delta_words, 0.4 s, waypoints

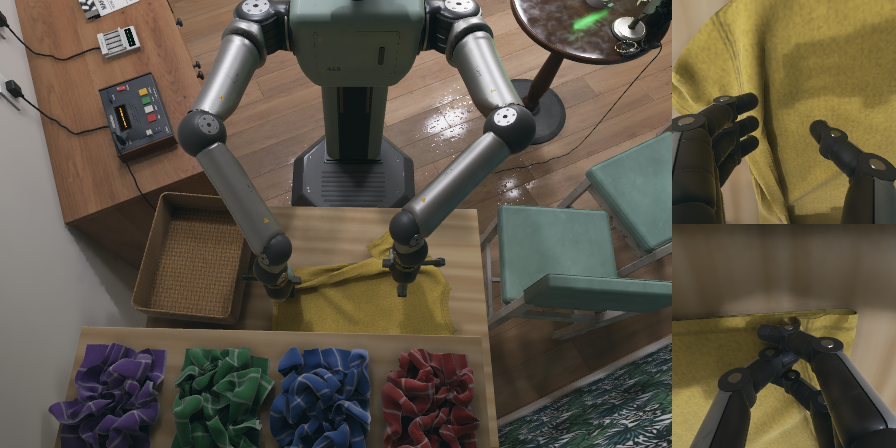R -173 1235 308, 0 100 3, 2 -3 100, 0, tips 0 7 140, 23 -13 140, 0 17 152, -23 -14 140. L 139 1191 335, 1 100 3, -4 3 -100, 47, tips 0 34 145, 23 -32 147, 0 -31 147, -23 -32 147. Base. Camera 2008, -2 93 38, 100 3 0

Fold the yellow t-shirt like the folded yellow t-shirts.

R right 0t500515488i500501500m500467485r500500500 L left 5 down 5 away 46 ccw 14 open 1t500500500i500500500m500499500r500500500 B500500500
